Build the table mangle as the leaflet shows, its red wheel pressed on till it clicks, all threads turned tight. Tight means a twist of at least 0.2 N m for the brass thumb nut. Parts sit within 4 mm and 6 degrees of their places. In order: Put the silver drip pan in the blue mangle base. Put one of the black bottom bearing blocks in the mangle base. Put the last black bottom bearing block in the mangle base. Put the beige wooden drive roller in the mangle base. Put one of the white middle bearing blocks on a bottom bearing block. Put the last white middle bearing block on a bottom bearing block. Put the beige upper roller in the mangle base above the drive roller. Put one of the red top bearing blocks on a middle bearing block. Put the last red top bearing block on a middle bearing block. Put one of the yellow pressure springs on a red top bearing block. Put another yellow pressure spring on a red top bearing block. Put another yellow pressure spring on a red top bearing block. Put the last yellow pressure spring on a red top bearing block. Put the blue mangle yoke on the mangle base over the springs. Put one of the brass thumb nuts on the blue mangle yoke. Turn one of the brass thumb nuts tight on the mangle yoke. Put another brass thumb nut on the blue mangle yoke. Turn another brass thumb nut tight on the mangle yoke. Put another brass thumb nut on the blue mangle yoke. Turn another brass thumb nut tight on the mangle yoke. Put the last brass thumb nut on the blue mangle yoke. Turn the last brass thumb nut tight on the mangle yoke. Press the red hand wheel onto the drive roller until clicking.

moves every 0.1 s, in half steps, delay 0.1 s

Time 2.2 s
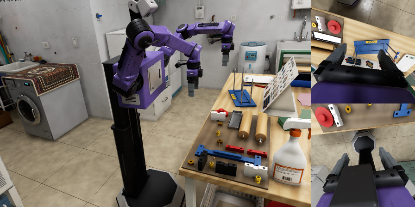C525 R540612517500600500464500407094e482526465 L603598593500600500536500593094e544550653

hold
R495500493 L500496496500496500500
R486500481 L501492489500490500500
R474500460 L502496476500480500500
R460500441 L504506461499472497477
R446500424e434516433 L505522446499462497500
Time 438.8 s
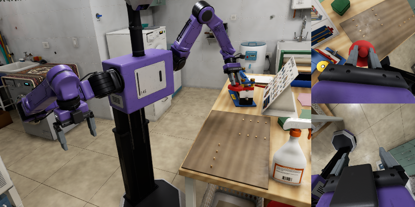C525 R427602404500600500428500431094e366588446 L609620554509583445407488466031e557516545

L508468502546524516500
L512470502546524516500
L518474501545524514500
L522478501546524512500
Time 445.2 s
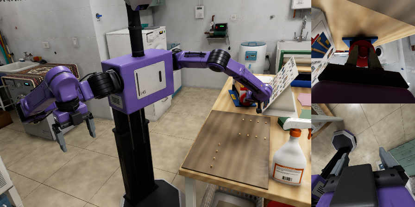C525 R426603402500600501428501431094e366588446 L631653563497560580403479512031e569569506

L504510530
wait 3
L503508527
R503494511 L502506522
L501504514
L501502510
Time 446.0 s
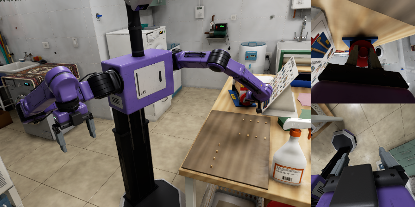C525 R426603402500600501428501431094e366588446 L631653563497560580403479512031e569568506

L499500506
L499498502
L497498496
L497496489
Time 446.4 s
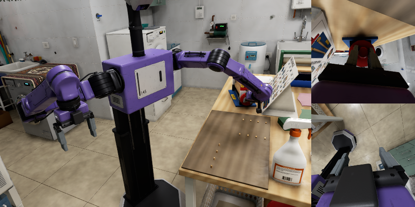C525 R427602403500600500428500430094e366588446 L631653563497560580403479512031e568568505

L497494485
R497500501 L497492480
hold
hold
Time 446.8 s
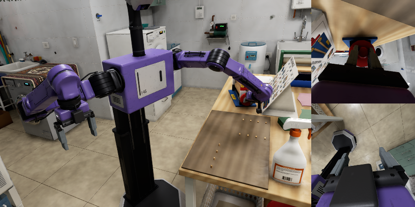C525 R427602404500600500428500430094e366588446 L631652562497560580403478512031e567568505

hold
hold
L497498496 B500500500
hold
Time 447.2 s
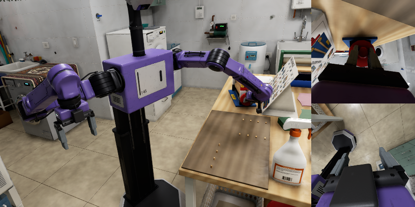C525 R427602404500600500428500430094e366588446 L631652562497560580403478512031e567568505

hold
hold
L498498499500500500500
hold
hold
